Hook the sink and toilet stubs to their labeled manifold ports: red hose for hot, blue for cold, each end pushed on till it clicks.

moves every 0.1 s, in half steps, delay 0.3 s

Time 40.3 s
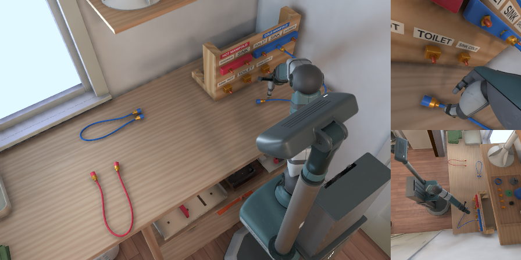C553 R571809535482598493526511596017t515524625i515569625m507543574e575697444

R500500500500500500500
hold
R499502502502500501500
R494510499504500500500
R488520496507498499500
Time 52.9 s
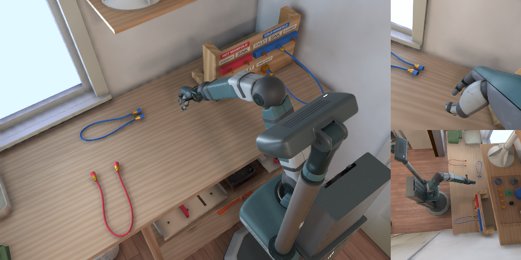C553 R466794508466594495468493595011t515528624i515565625m506544574e543696431

R387506492519472499500
R387508492521474500500
R387510492520476501500
R389514491520478504500
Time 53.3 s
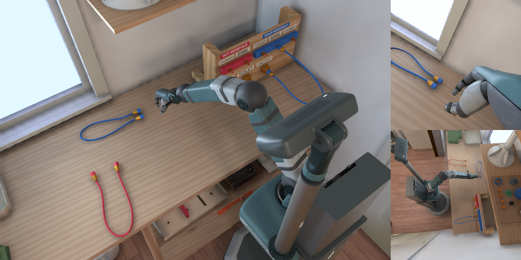C553 R439795507472596501445483581011t515528624i515565625m506544574e528707435

R389516491521478507500
R389518491522480509500
R391522492522482509500
R395530492520484508500
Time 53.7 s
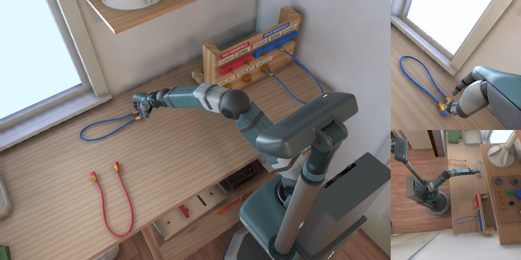C553 R418796506471595509432473568011t515528624i515565625m506544574e519716437

R402536494519486510500
R421542495516488508500
R447542497511492506500
R471534499506496505500
